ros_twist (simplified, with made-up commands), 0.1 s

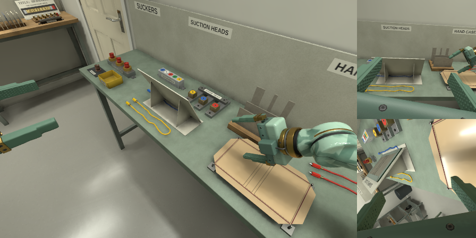R 493 -97 136, 44 65 -62, -43 -45 -78, 110. L 324 338 326, 81 -59 -7, -59 -79 -17, 110. Base. Camera 137 18 541, 69 16 -71, 22 -97 0

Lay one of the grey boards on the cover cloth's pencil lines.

right_twist: {linear: {x: 0.114, y: -0.039, z: -0.005}, angular: {x: -0.07, y: 0.32, z: -0.46}}
right_gripper: {position: 0.110}
left_twist: {linear: {x: 0.000, y: 0.000, z: 0.000}, angular: {x: 0.00, y: 0.00, z: 0.00}}
left_gripper: {position: 0.110}
cmd_vel: {linear: {x: 0.000, y: 0.000}, angular: {z: 0.00}}
